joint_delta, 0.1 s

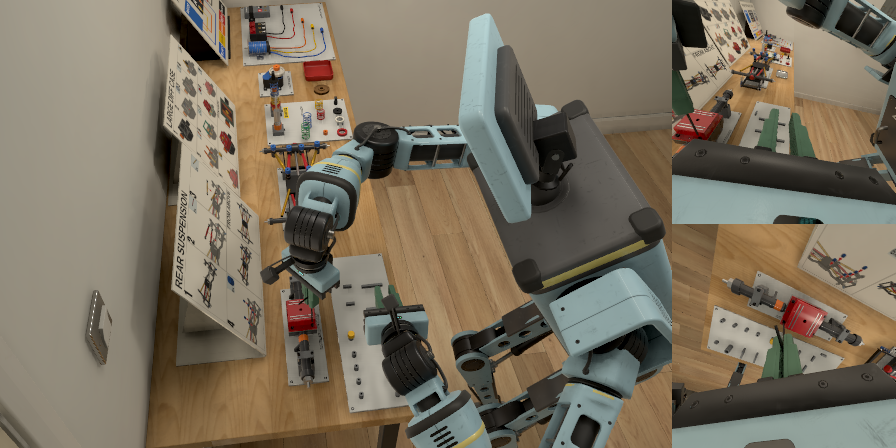R joints 129 0 -83 63 -86 100 -154, 563 39 165, 0 0 -100, 62 -79 0, 2. L joints 80 51 -45 126 -68 47 -35, 419 57 188, 1 -96 -28, -100 -1 -1, 16. Torso joints 343. Base. Camera 603 755 1147, -8 -68 -73, -99 12 0

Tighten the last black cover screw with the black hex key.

R494502499505495496406498 B500500500
